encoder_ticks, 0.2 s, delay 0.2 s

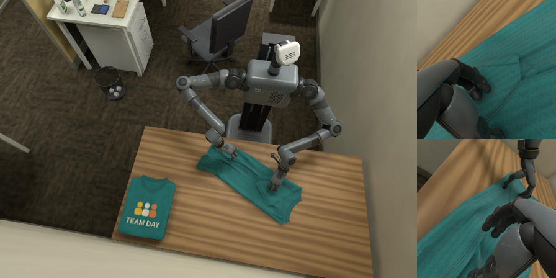R joints 24 85 -37 133 97 -49 -32, 426 -182 85, 0 0 -100, 22 98 0, 62, tips 16 7 123, 27 86 125, 6 86 125, -16 86 121. L joints 29 52 -53 115 25 -61 52, 554 121 21, 0 -1 -100, -96 27 0, 58, tips 17 -10 123, 27 -84 124, 6 -83 125, -16 -83 121. Torso joints 583. Base. Camera 1014 -209 1557, -41 -7 -91, -16 99 0
2321,3015,1623,3565,3147,1492,1680,62,16,7,123,27,86,125,6,86,125,-16,86,121,2381,2636,1441,3356,2335,1349,2639,58,17,-10,123,27,-84,124,6,-83,125,-16,-83,121,583,0,0,2048

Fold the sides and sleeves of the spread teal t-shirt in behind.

2303,3030,1639,3595,3220,1450,1545,62,17,7,123,27,85,124,6,85,125,-16,86,121,2382,2634,1440,3352,2337,1348,2639,59,17,-10,123,27,-84,125,6,-85,125,-16,-83,121,583,0,0,2048
